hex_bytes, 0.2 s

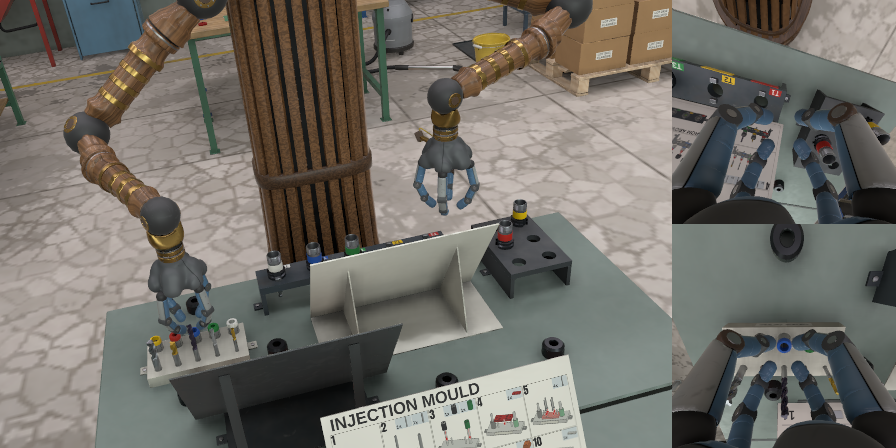R -435 972 1197, 1 100 0, 85 -1 -53, 40, tips 0 -30 179, 30 0 179, 0 30 179, -30 0 179. L 194 872 1461, 0 100 0, 27 0 96, 50, tips 0 35 179, 34 0 179, 0 -35 179, -35 0 179. Base. Camera 1884, -5 53 85, 100 10 0

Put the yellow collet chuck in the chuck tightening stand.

8038037FE800800800CB580080080080080080080080080080080080060D92583880A8077D1BFA800800800800800800800800800800800800800800800
